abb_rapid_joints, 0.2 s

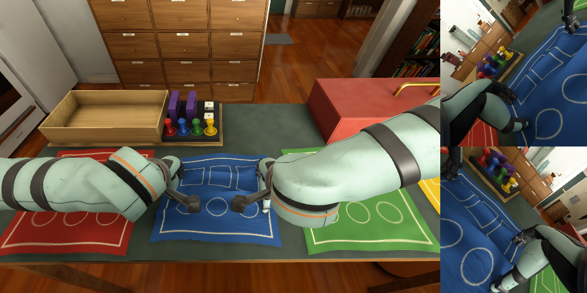R joints 130 56 -110 134 -149 84 -86, 488 -92 13, 0 0 -100, 100 -4 0, 76, tips 13 -7 103, 18 81 106, 3 81 105. L joints 83 55 -60 134 85 -120 128, 494 97 13, 1 0 -100, -100 4 -1, 40, tips 13 -16 104, 17 -69 106, 3 -67 105. Torso joints 93. Base. Head 0 28. Camera 266 0 401, 66 0 -75, 0 -100 0
T_ROB_R: MoveAbsJ [129.7,56.1,-110.4,134.0,-149.4,83.7,-86.1], vmax, fine, tool0;
T_ROB_R: g_MoveTo 75.8;
T_ROB_R: Set_thumb [12.9,-7.4,103.3];
T_ROB_R: Set_index [17.5,80.6,105.8];
T_ROB_R: Set_middle [3.4,81.4,105.1];
T_ROB_L: MoveAbsJ [83.4,55.5,-59.8,133.9,85.1,-119.8,128.3], vmax, fine, tool0;
T_ROB_L: g_MoveTo 39.5;
T_ROB_L: Set_thumb [12.8,-15.7,104.4];
T_ROB_L: Set_index [17.5,-68.7,105.6];
T_ROB_L: Set_middle [3.5,-66.8,105.4];
Set_torso [93.3];
Set_base [0.0,0.0,0.0];
Set_head [0.1,28.0];

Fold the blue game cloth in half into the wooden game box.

T_ROB_R: MoveAbsJ [129.6,56.1,-110.5,134.0,-149.6,83.7,-86.0], vmax, fine, tool0;
T_ROB_R: g_MoveTo 71.5;
T_ROB_R: Set_thumb [12.8,-2.8,104.5];
T_ROB_R: Set_index [17.5,80.8,105.7];
T_ROB_R: Set_middle [3.3,81.7,105.1];
T_ROB_L: MoveAbsJ [83.0,55.4,-60.0,133.9,84.7,-119.6,128.2], vmax, fine, tool0;
T_ROB_L: g_MoveTo 54.3;
T_ROB_L: Set_thumb [12.3,-4.5,104.4];
T_ROB_L: Set_index [17.5,-71.1,105.7];
T_ROB_L: Set_middle [3.5,-72.3,106.1];
Set_base [0.0,-0.1,0.0];
